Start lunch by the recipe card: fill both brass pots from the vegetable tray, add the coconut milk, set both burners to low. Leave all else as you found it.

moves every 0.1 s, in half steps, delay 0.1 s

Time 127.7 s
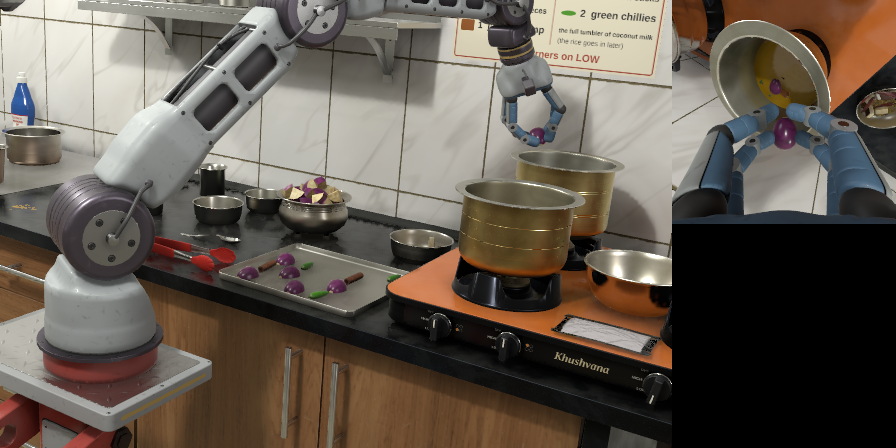C515 R600558622541589521409540509007t518487645i518510644m482520646r482481646e492509564

R572578503
R558582500501500498500
R538572501
R523552498
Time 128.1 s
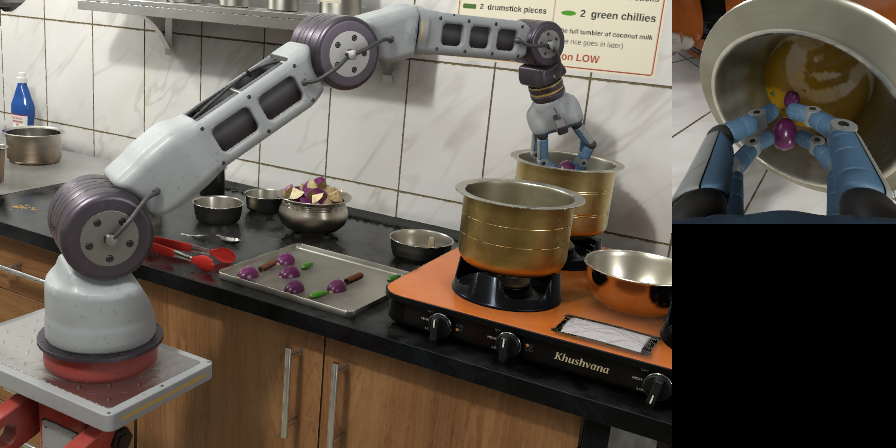C515 R613574622542589521409541509007t518487645i518510644m482520646r482481646e502522567

R512528499
hold
hold
hold
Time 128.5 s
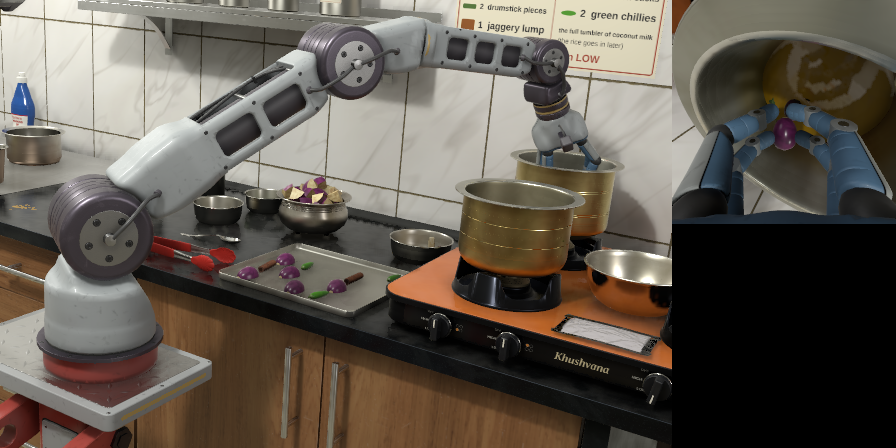C515 R614577622542588521409541509007t518487645i518510644m482520646r482481646e503524567

hold
hold
R500498500
R500494500t500498500i500503500m500495498r500505498
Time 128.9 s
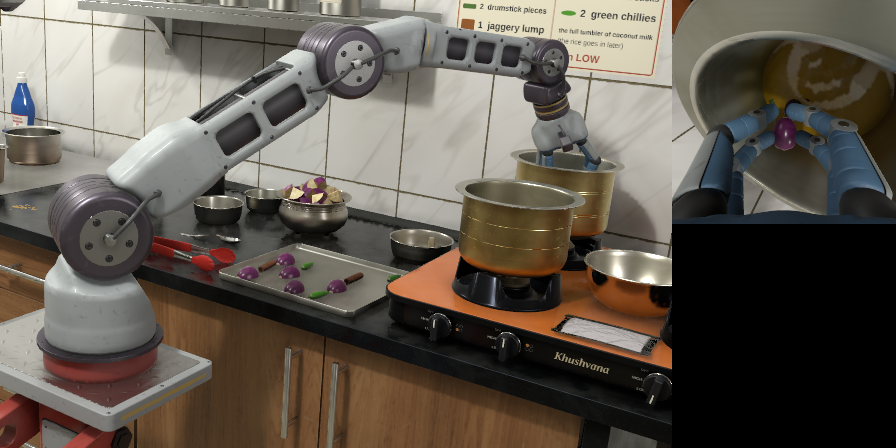C515 R614577622542588521409541509007t518487645i518510644m482520646r482481646e503524567

Rt500491502i500511502m500502500r500498500
R500498500t500485501i500517502m500508500r500491500
R500498500t500486501i500516502m500509500r500490500
R500492500r500491500
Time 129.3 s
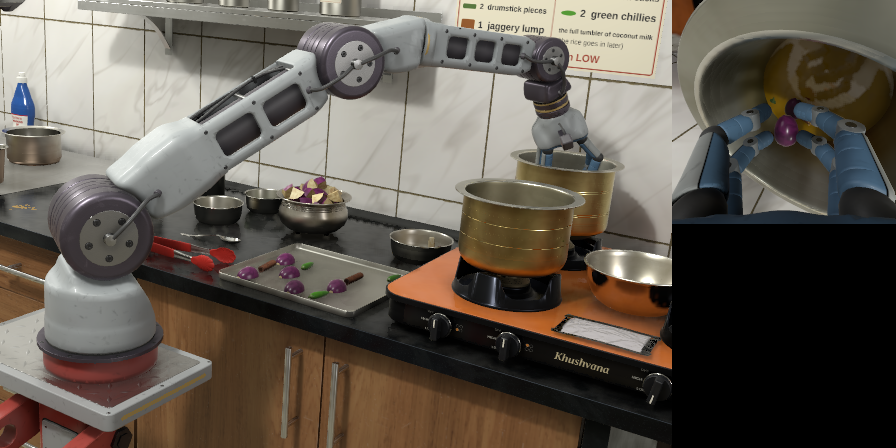C515 R614577622542588521409541509034t518474646i518524646m482526646r482475646e503524567

R498474499r500496500
R495454497
R484430496
R471414492498502504500
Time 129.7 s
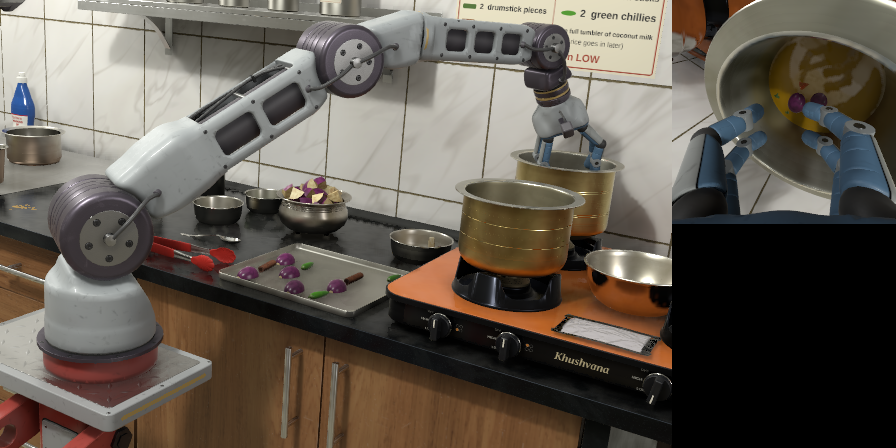C515 R613568622542588521409541509042t518471646i518529646m482530646r482471646e502522566

R445416485494506508500
R425434480491510513500t500501500i500499500m500499500r500501500
R409456476489512512500i500499500r500500501
R404480474488512514500t500503500i500494499m500495500r500505499
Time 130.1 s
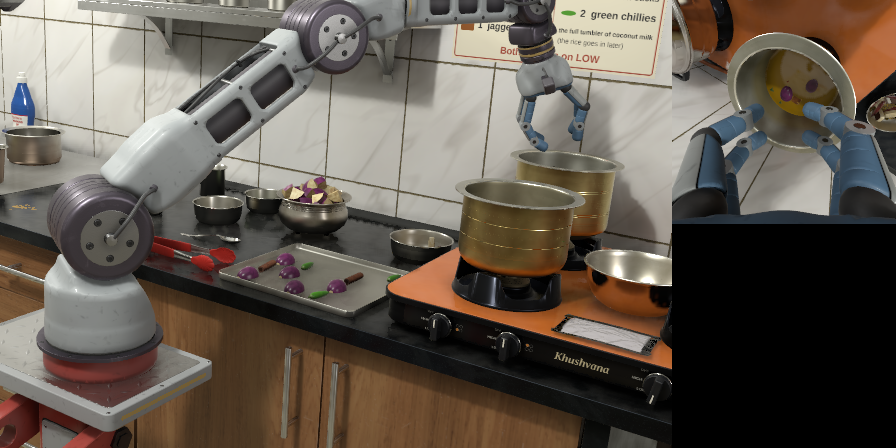C515 R598553618537592514407535513041t518471646i518529646m482529646r482471647e493511565

R397498473487512516500t500501500i500499500m500500501r500501500
R397514473487512516500t500499500
R399524473487512516500t500503499i500496499m500496499r500505499
R402530473489512517500t500501500i500499500m500498500r500501500
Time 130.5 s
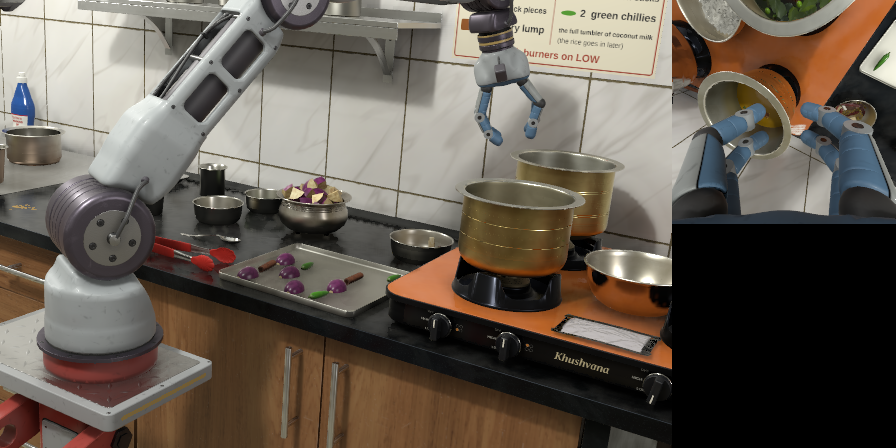C515 R576555612527596503405526518038t518472646i518526646m482528647r482473646e478497561

R404538474489512517500i500498500m500497499r500502500
R405542474488512514500t500504500i500493499m500493499r500506499
R409548476488512514500t500499500i500500501m500499500r500500501
R409550476489512517500t500500501i500502501m500502501r500498501
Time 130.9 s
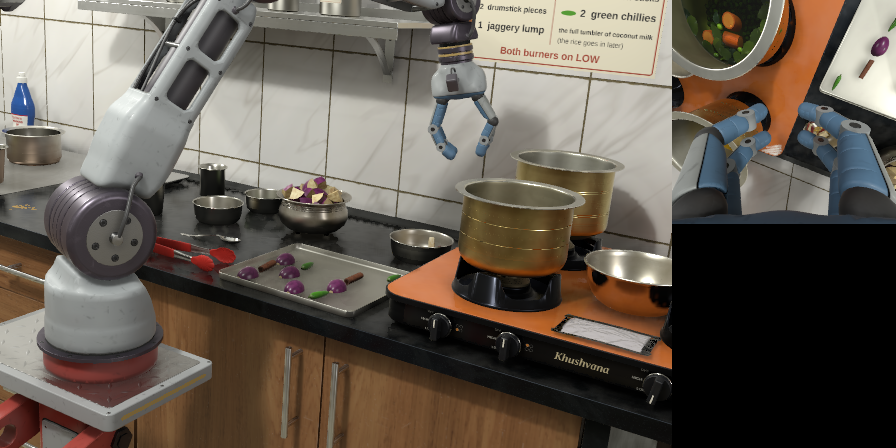C515 R556564606517598494405518525030t518476646i518521646m482522646r482478646e467490557

R412552475489512517500i500505501r500496501
R413556476487512516500
R413560476487512516500
R415562477490512515500
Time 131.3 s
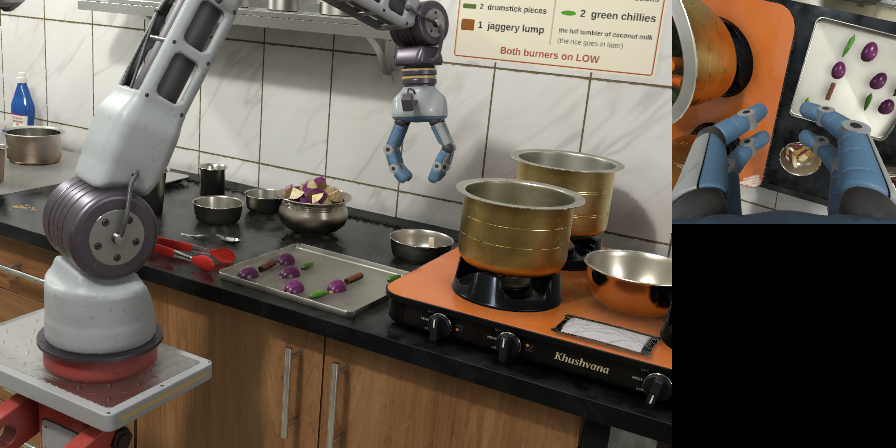C515 R536576601505599484406510532036t518474647i518526647m482526647r482474647e461487556

R420564477490512515500
R421570478487512516500
R424574482487512516500
R429576482490512515500
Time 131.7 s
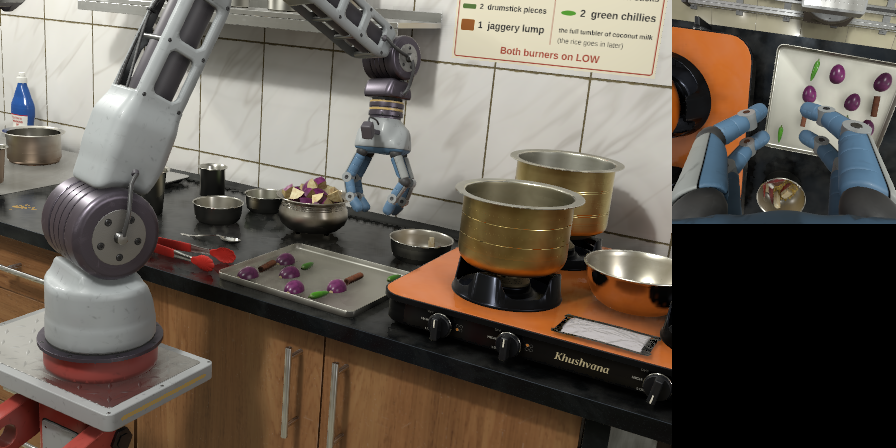C515 R519591596493597476408503540036t518474647i518526647m482526647r482474647e459486557

R435582483493508510500
R444584483497504505500
R462570490
R480552495
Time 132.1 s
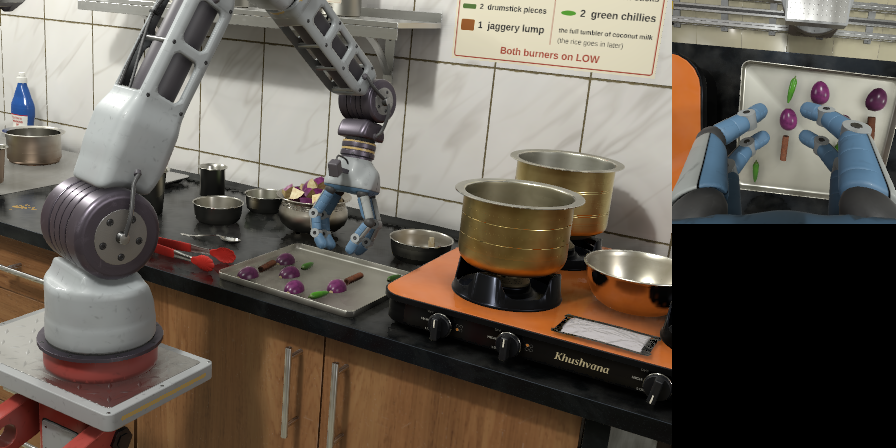C515 R507607593487596474410500544036t518474647i518526647m482526647r482474647e460488560

R492528498
R498510499
hold
hold
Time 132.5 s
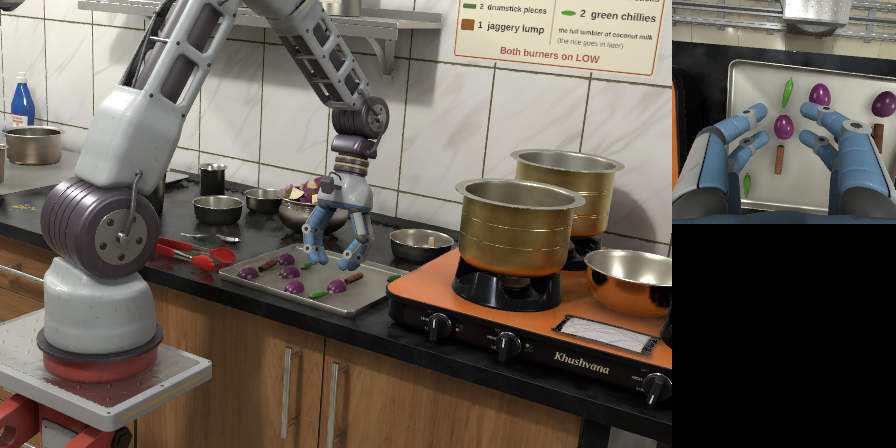C515 R506611593487596474410500544036t518474647i518526647m482526647r482474647e461488561

hold
hold
R502512501500498500500
R502526501500496500500
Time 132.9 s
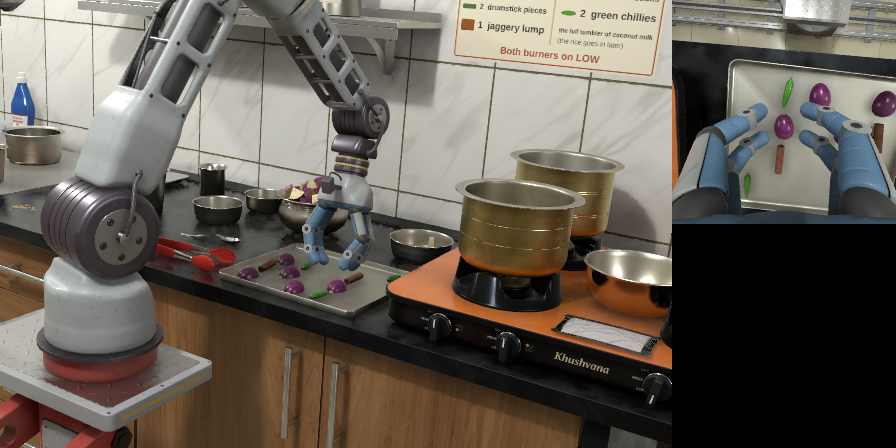C515 R506612593487596474410500543036t518474647i518526647m482526647r482474647e461489561

R502538501
R500538500500496500500
R502532501
R500522500t500503500i500498500m500498500r500502500
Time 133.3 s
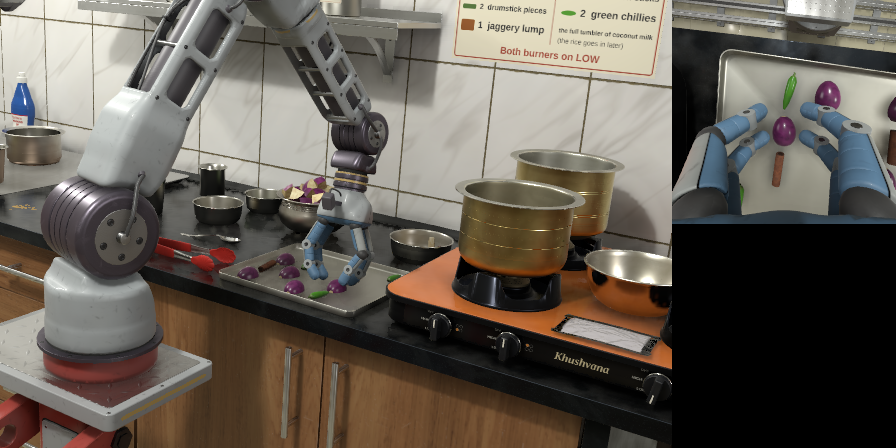C515 R507619593488596474409500541036t518474647i518526647m482526647r482474647e465492565

R500516500t500506500i500495500m500495500r500505500
Rt500506500i500495500m500495500r500505500
R500506500t500506500i500495500m500495500r500505500
R499506497i500495500m500495500r500505500
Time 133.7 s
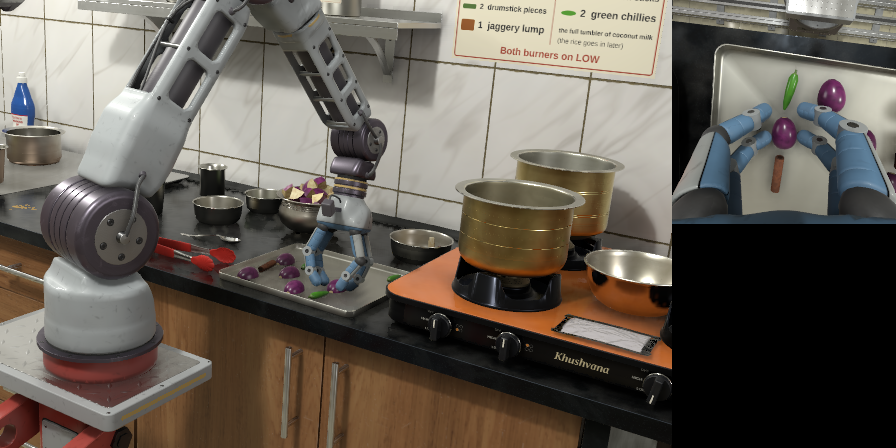C515 R507621593488596474409500541024t518481647i518521647m482522647r482477647e466492565

Ri500495500m500495500r500505500
Rm500495500r500505500
Rt500503499i500497499m500497499r500503499
Rt500506497i500493497m500492497r500508497
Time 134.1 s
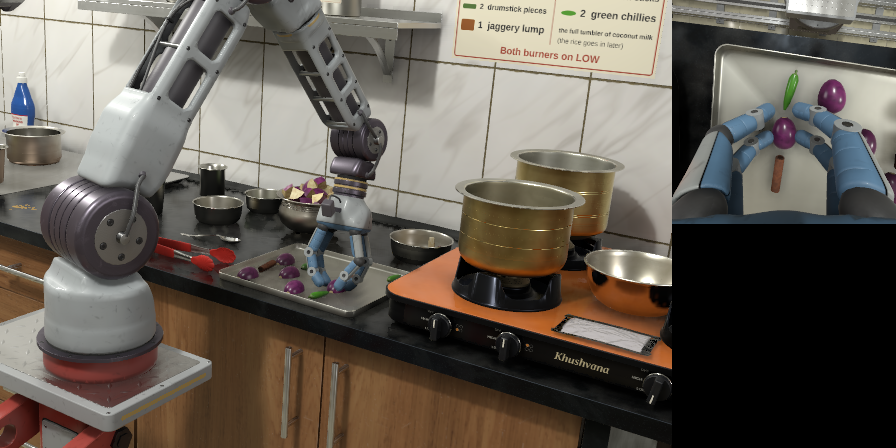C515 R507621593488596474409500541017t518483647i518517647m482520647r482479647e465492565

Rt500500499i500499500m500496500r500504500
Rt500498501i500501501m500496501r500505501
R498494499m500495501r500505501
R498482499r500506500
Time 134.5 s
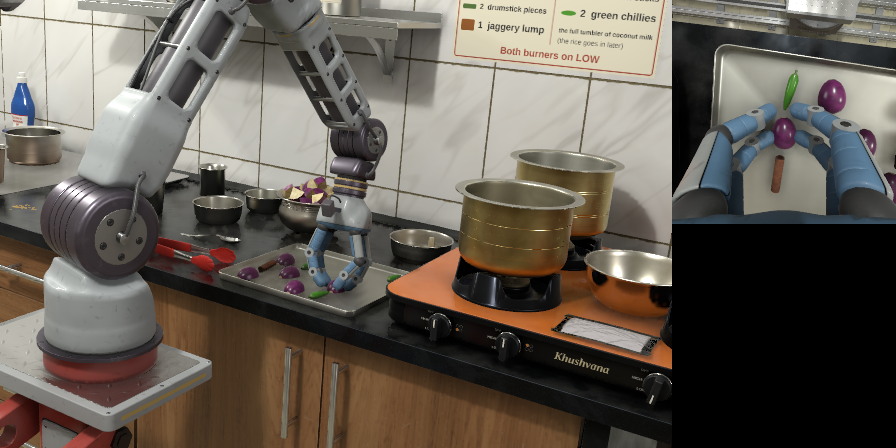C515 R507620593488596474409500541015t518484647i518515646m482520648r482480648e465492565

R498464499i500501500m500494499
R500454500m500493498r500507498
R502456501
R502468501m500492497r500508497
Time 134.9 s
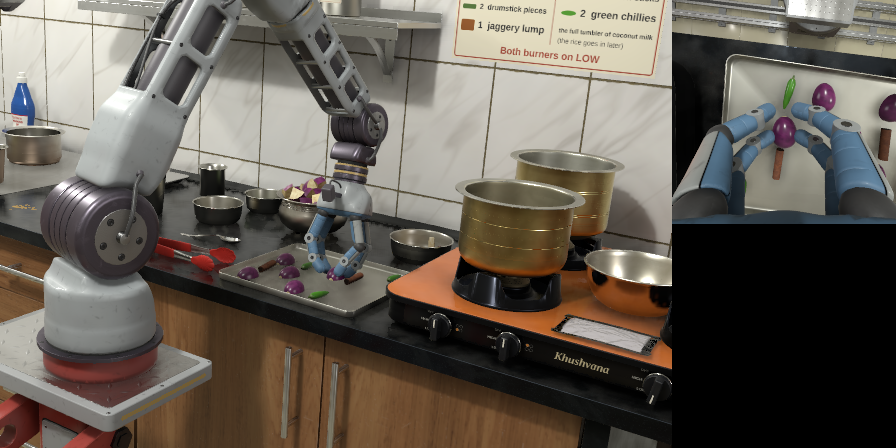C515 R507612593488596474409500541016t518484647i518516647m482520648r482481648e462489562

R500482500
Rm500491497r500509497
Rm500491497r500509497
Rm500490497
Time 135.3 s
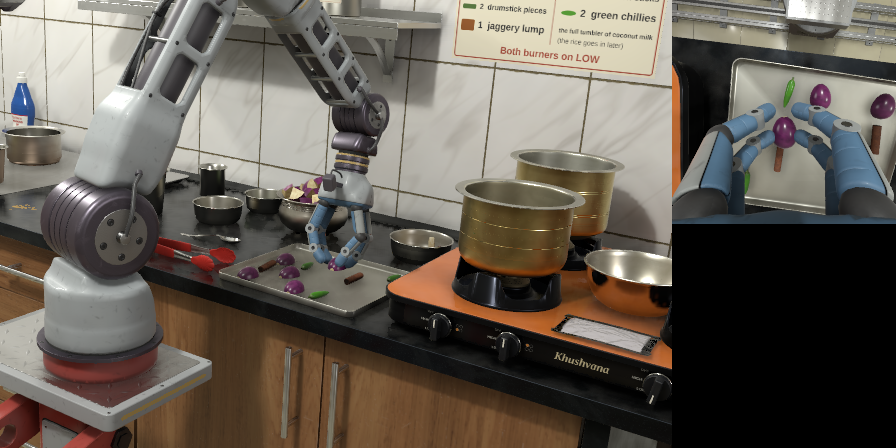C515 R507610593488596474409500541017t518484647i518516647m482519648r482481648e461488561

Rm500490496r500510496
Rm500489496
hold
Rm500489496r500511496
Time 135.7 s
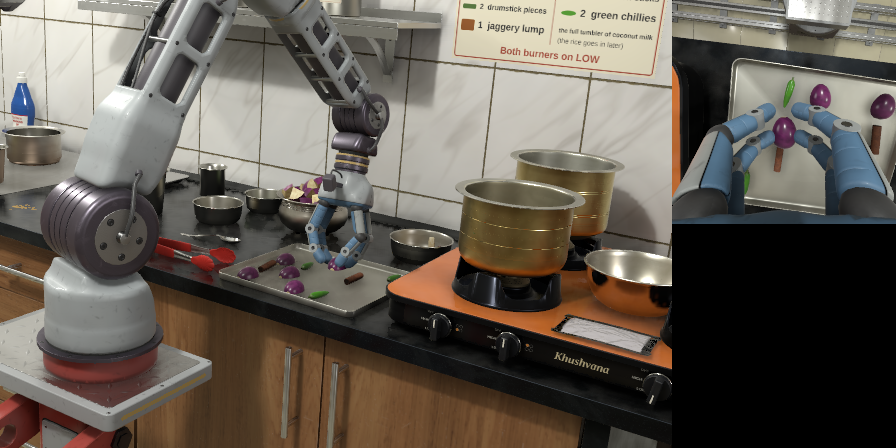C515 R507610593488596474409500541017t518484647i518516647m482519647r482481647e461488561

Rm500488495
Rr500512496
Rm500488495
Rm500487495r500513495
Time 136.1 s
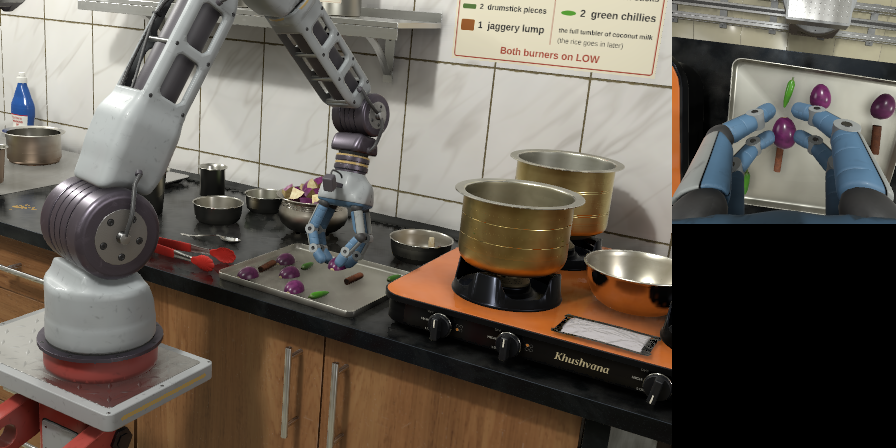C515 R507610593488596474409500541017t518484647i518516647m482519647r482481647e461488561

hold
R504488502501500498500
R508468502503498495500m500486495r500514495
R522446505506494492500
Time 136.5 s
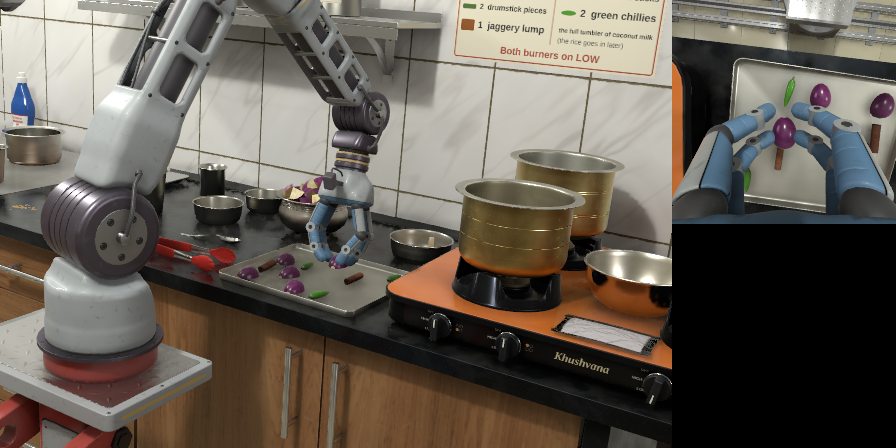C515 R507607593490596474409501541017t518484647i518516647m482519647r482481647e459487559

R541428512508490488500r500515495
R559420516509488487500m500485495
R567420518512488486500r500515494
R575426520512490486500r500516494
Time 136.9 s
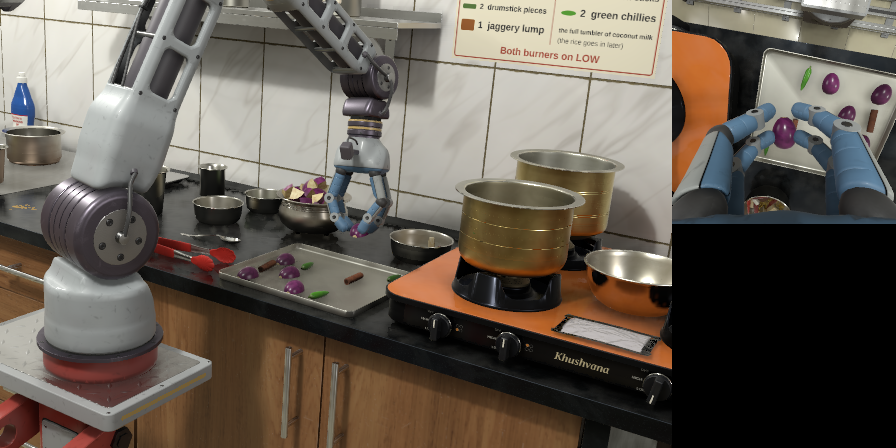C515 R519591596500598481406507533017t518484647i518516647m482518647r482481647e455484554

R577430521512490486500m500484495
R580436523510488485500r500516494
R583438522510488485500m500483495r500517494
R585442523512488486500m500483494
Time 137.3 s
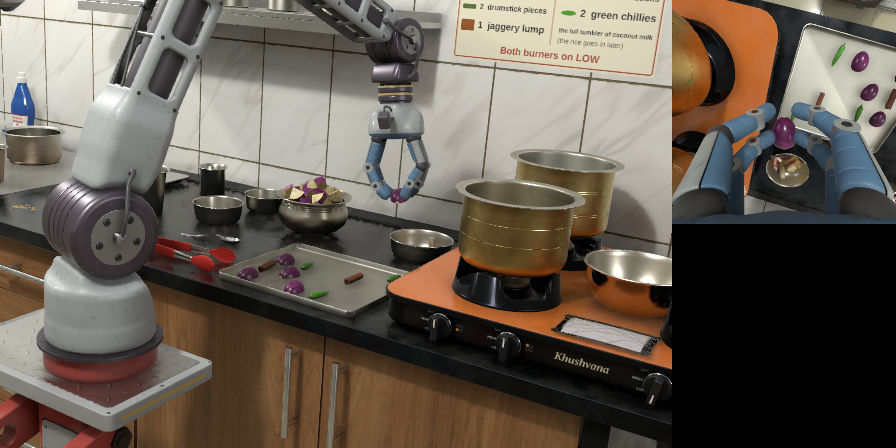C515 R536577601511599489405514526017t518484647i518516646m482518647r482482647e458485553

R586444521512488486500
R587446524510488485500r500518494
R588450525511490483500m500482493
R590452526513490484500r500518493
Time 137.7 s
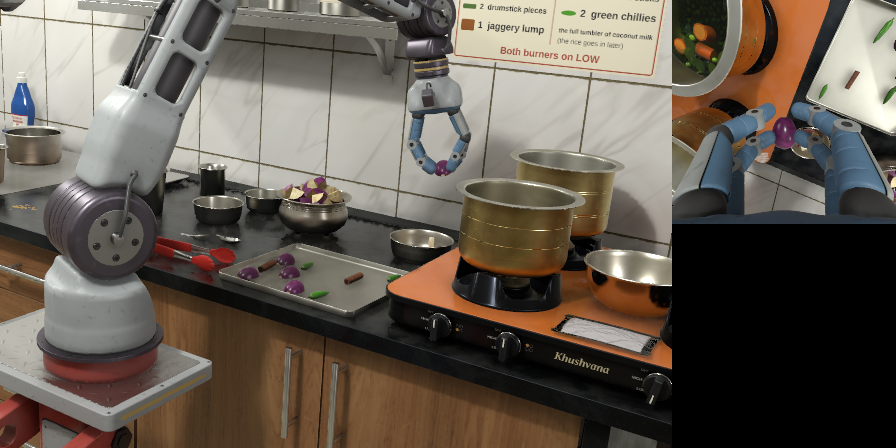C515 R555565606522597498405522520017t518484647i518516647m482518647r482482647e464488555

R593456525512488486500
R595462526512488486500m500481493r500519493
R596466526513488484500m500481492
R599472526513488484500r500519492
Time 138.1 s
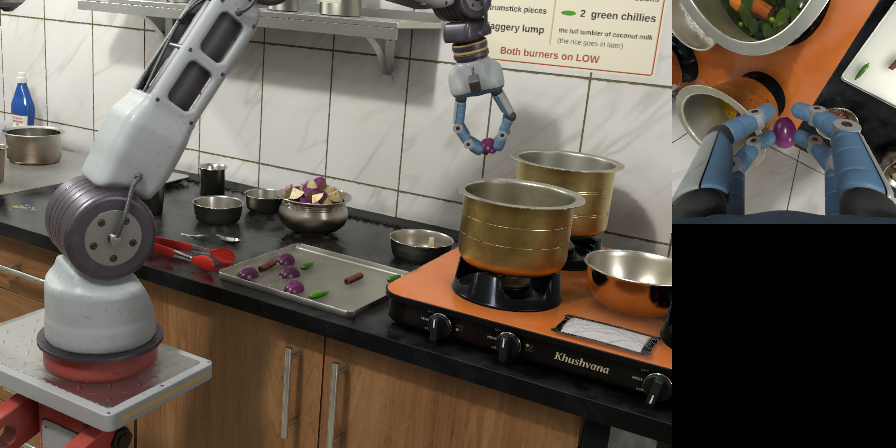C515 R576557612532594509406530514017t518484647i518516647m482518647r482482647e474494558

R598480527513488484500m500480492
R601492527510490485500r500520492
R600504528510490485500m500480491
R596526526508492488500
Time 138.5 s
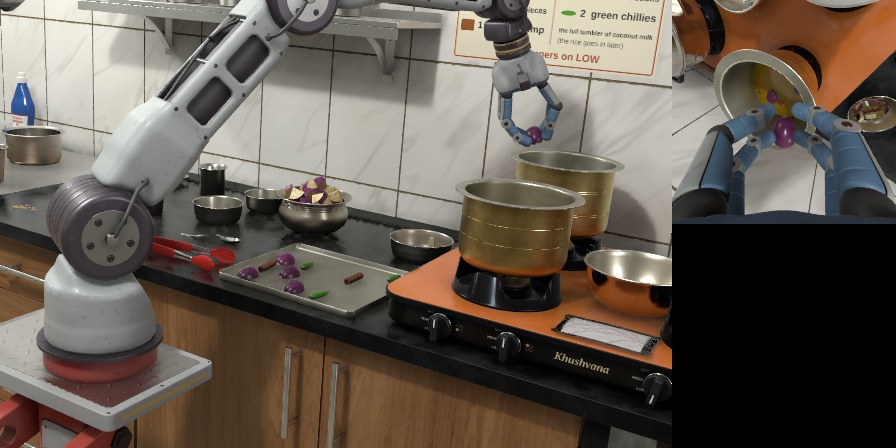C515 R597555617540590519408539509017t518484647i518516646m482518647r482482647e489505562

R588546525m500479491
R572570521r500521491
R551586515
R529580508m500479491
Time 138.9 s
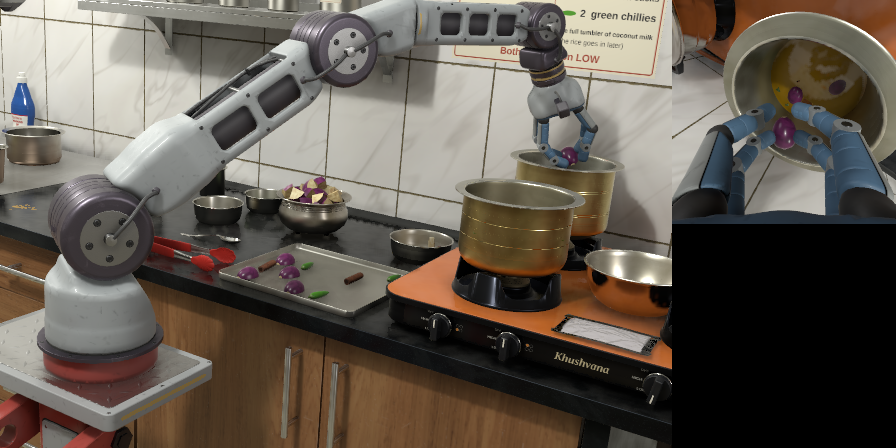C515 R613568622542588521409541508017t518484647i518516646m482518647r482482647e502522566

R512568504
R502540501r500522491
Rm500478491
Rm500478490r500522490
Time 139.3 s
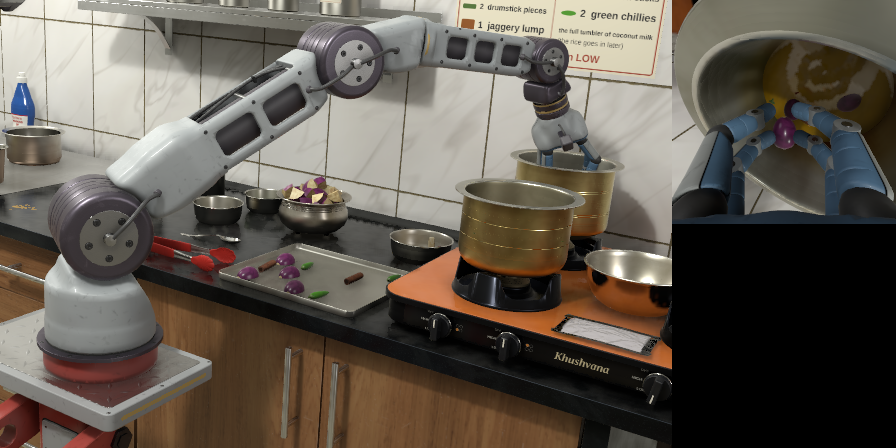C515 R614578622542588521409541508017t518484647i518516646m482518647r482482647e503523567

hold
R500500500
Rm500477490r500523490
hold
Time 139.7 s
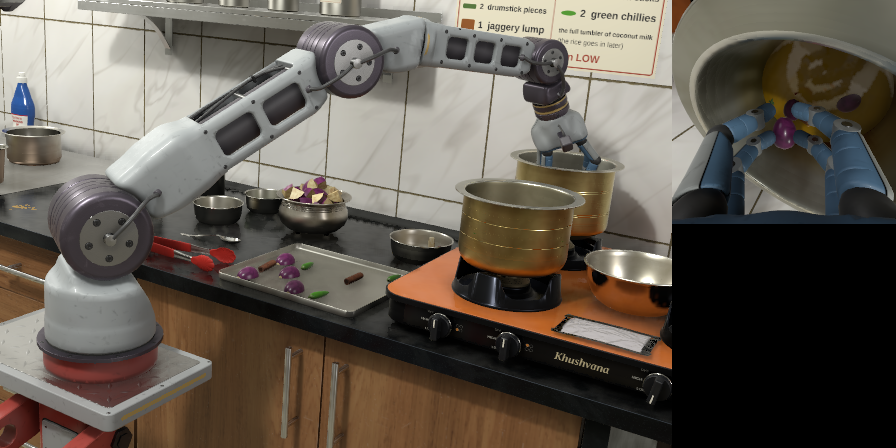C515 R614577622542588521409541508017t518484647i518516647m482518647r482482647e503523567

Rt500499500i500501500m500478490r500522490
R500498500t500495500i500505500m500481491r500518491
R500496500t500492500i500508500m500485492r500514492
R500496500t500490500i500510500m500490493r500509493
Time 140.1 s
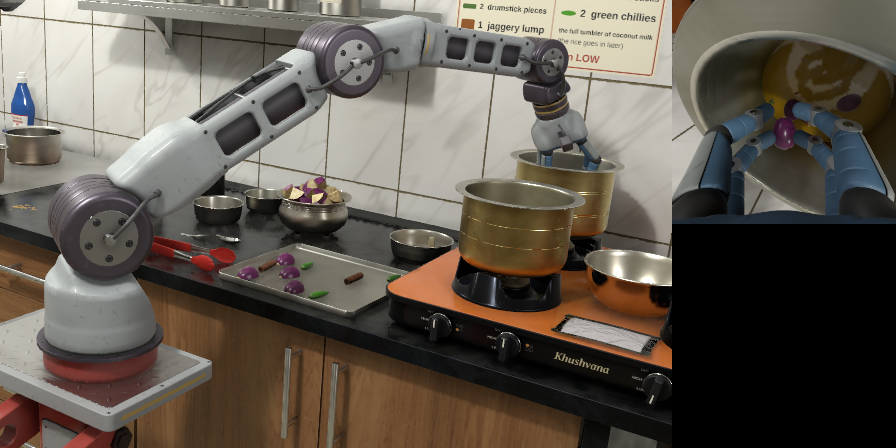C515 R614577622542588521409541508025t518479647i518520647m482518646r482482646e503523567

Rt500491500i500509500m500494494r500506494
R500498500m500496495r500505496
R500494500m500498497r500503497
R498478499m500499499r500501499
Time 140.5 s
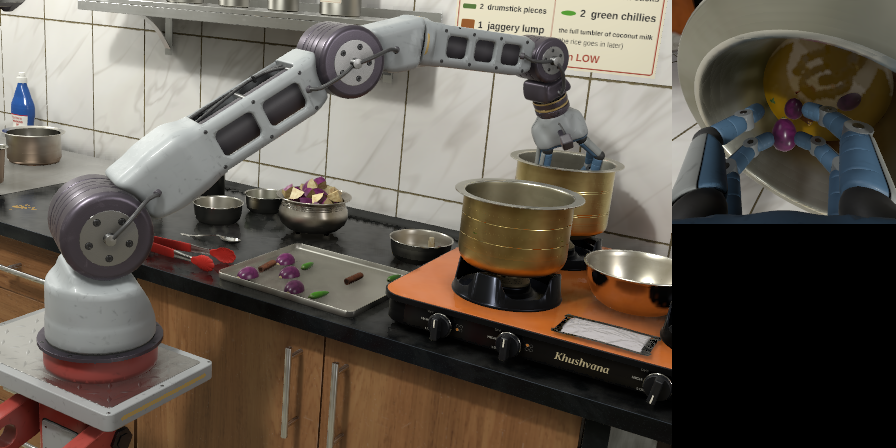C515 R614576622542588521409541508042t518470647i518529647m482520643r482481643e503523567

R496458498i500501500m500501500r500499500
R483432498m500502501r500498501
R466414496499502502500m500504502r500497502
R441414493497508505500m500505503r500494503
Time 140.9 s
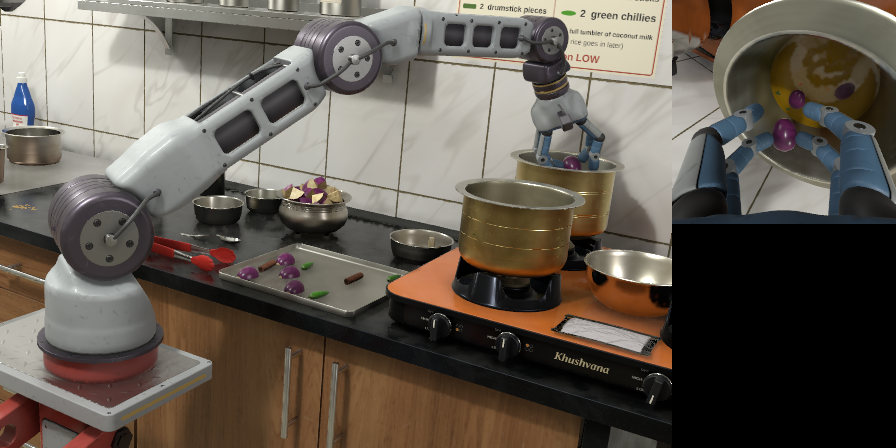C515 R611563622542588521409541509043t518470647i518529647m482522644r482478644e500520566

R421434492494514512500t500502500i500499500r500496503
R403454491492516516500t500501500m500503502
R395474490492518516500t500505499i500493499m500496500r500505500
R390492487492518516500t500503500i500498500m500500501r500500501
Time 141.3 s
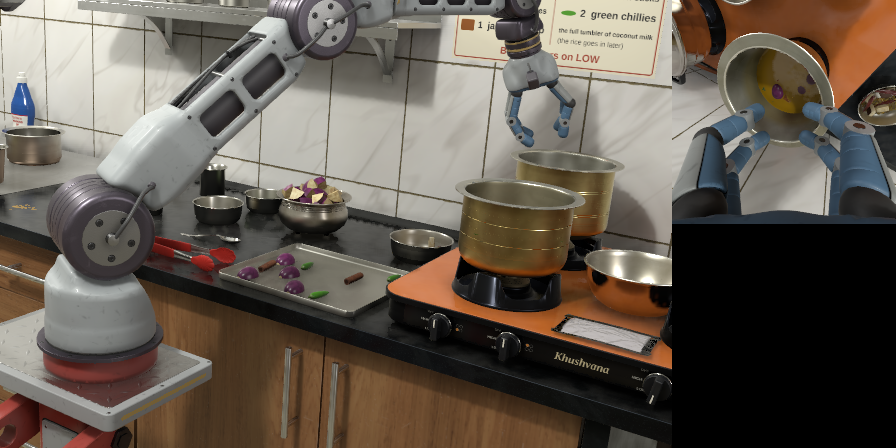C515 R591553620535593512407533518039t518472647i518528646m482525646r482475646e488506565

R392506488490518515500t500503499i500497499m500497499r500503499
R393516490490518515500t500500501i500501500m500502500r500497500
R394522489492518516500t500499500m500502500
R394528489491518518500i500501501
